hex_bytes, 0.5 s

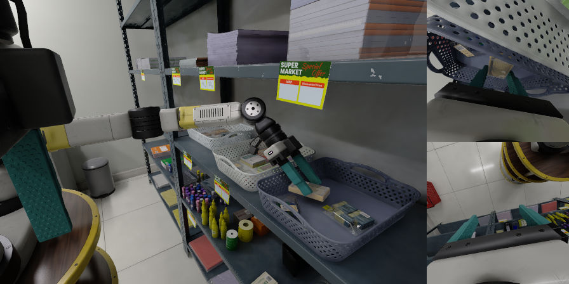R -120 125 94, 0 100 0, -49 0 87, 110. L 249 320 484, 50 69 -52, 72 0 69, 51. Camera 380, -2 35 94, 100 5 0

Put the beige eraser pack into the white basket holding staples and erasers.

8008008008008008000007A07D37957D976A7D6914
